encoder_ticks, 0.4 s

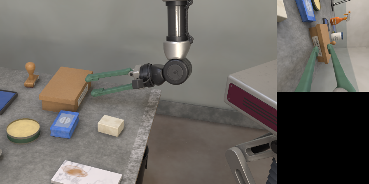R joints -18 72 14 122 -15 -79 71, 510 360 59, 67 66 -34, 24 25 94, 33. Torso joints 231. Camera -424 867 689, 69 -50 -52, -56 -83 5
1840,2873,2209,3436,1872,1144,2859,33,231

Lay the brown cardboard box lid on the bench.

1835,2881,2215,3385,1875,1184,2866,29,231
